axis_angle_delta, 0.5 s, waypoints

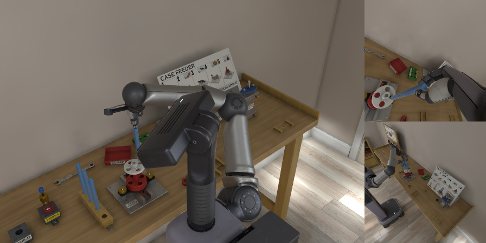R 503 -102 316, 0 -1 -100, 86 -50 1, 9, tips 13 28 104, 20 50 106, 5 49 106, -8 35 48. Base. Camera -403 395 1079, 63 -49 -60, -63 -78 -3

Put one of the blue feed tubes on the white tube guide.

position: 0.0 -0.1 -1.7; rotation: -0.06 -1.00 0.00 1.8; gripper: 0.0; thumb: 0.0 0.8 -0.2; index: -0.1 -0.3 -0.1; middle: 0.0 -0.3 -0.2; ring: 0.0 0.0 0.0
